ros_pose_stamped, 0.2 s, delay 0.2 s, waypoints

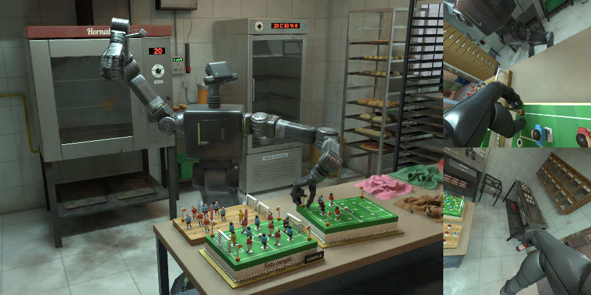R 376 -333 591, 0 0 -100, 100 0 0, 96, tips 15 -12 123, 21 106 124, 4 106 125, -13 107 122, -28 104 102. L 396 413 86, 5 -4 -100, 54 84 -1, 25, tips 15 -26 124, 24 -66 125, 6 -67 125, -10 -42 59, -22 -41 54. Base. Camera 1995 283 756, -96 -12 -26, -12 99 -1
right_pose: {position: {x: 0.3761, y: -0.3334, z: 0.5909}, orientation: {x: 0.708, y: 0.706, z: -0.001, w: 0.001}}
right_gripper: {position: 0.0960}
right_thumb: {thumb_x: 0.0149, thumb_y: -0.0120, thumb_z: 0.1231}
right_index: {index_x: 0.0211, index_y: 0.1056, index_z: 0.1242}
right_middle: {middle_x: 0.0039, middle_y: 0.1063, middle_z: 0.1253}
right_ring: {ring_x: -0.0126, ring_y: 0.1067, ring_z: 0.1216}
right_little: {little_x: -0.0282, little_y: 0.1043, little_z: 0.1022}
left_pose: {position: {x: 0.3961, y: 0.4135, z: 0.0863}, orientation: {x: 0.281, y: 0.959, z: -0.011, w: 0.027}}
left_gripper: {position: 0.0250}
left_thumb: {thumb_x: 0.0145, thumb_y: -0.0263, thumb_z: 0.1240}
left_index: {index_x: 0.0237, index_y: -0.0659, index_z: 0.1253}
left_middle: {middle_x: 0.0058, middle_y: -0.0666, middle_z: 0.1252}
left_ring: {ring_x: -0.0100, ring_y: -0.0425, ring_z: 0.0590}
left_little: {little_x: -0.0216, little_y: -0.0407, little_z: 0.0537}
base: {forward: 0.0000, left: 0.0000, turn_left: 0.000}

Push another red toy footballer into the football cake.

right_pose: {position: {x: 0.3759, y: -0.3334, z: 0.5910}, orientation: {x: 0.707, y: 0.707, z: 0.000, w: -0.001}}
left_pose: {position: {x: 0.3971, y: 0.4056, z: 0.1382}, orientation: {x: 0.276, y: 0.961, z: -0.007, w: 0.032}}
left_gripper: {position: 0.0312}
left_thumb: {thumb_x: 0.0146, thumb_y: -0.0244, thumb_z: 0.1240}
left_index: {index_x: 0.0237, index_y: -0.0700, index_z: 0.1252}
left_middle: {middle_x: 0.0058, middle_y: -0.0698, middle_z: 0.1251}
left_ring: {ring_x: -0.0099, ring_y: -0.0406, ring_z: 0.0633}
left_little: {little_x: -0.0206, little_y: -0.0387, little_z: 0.0567}
base: {forward: 0.0002, left: 0.0000, turn_left: -0.001}
